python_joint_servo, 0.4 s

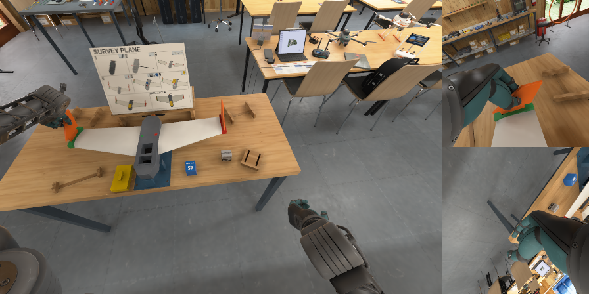R joints 36 36 -51 131 24 -97 -60, 478 -138 193, 75 -45 -48, 0 73 -69, 33, tips 15 23 124, 21 71 126, 4 71 126, -12 71 121. L joints 63 94 -83 63 58 -68 120, 300 912 160, 22 21 -95, 67 -75 -1, 1, tips 15 -37 124, 24 -52 125, 6 -54 125, -10 -43 56. Torso joints 426. Base. Head 31 55. Camera 221 38 719, 49 30 -82, 52 -85 0
right.servo_j([0.634, 0.629, -0.887, 2.291, 0.415, -1.689, -1.045])
right.gripper.move(0.033)
right.move_thumb(0.015, 0.023, 0.124)
right.move_index(0.021, 0.071, 0.126)
right.move_middle(0.004, 0.071, 0.126)
right.move_ring(-0.012, 0.071, 0.121)
left.servo_j([1.095, 1.639, -1.455, 1.092, 1.012, -1.195, 2.091])
left.gripper.move(0.001)
left.move_thumb(0.015, -0.037, 0.124)
left.move_index(0.024, -0.052, 0.125)
left.move_middle(0.006, -0.054, 0.125)
left.move_ring(-0.010, -0.043, 0.056)
torso.move(0.426)
base.move(0.000, 0.000, 0.000)
head.move(0.549, 0.960)

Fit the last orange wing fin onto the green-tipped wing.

right.gripper.move(0.034)
left.servo_j([1.086, 1.660, -1.467, 1.130, 1.007, -1.169, 2.135])
left.gripper.move(0.000)
left.move_thumb(0.019, -0.057, 0.116)
left.move_index(0.021, -0.040, 0.120)
left.move_middle(0.006, -0.046, 0.121)
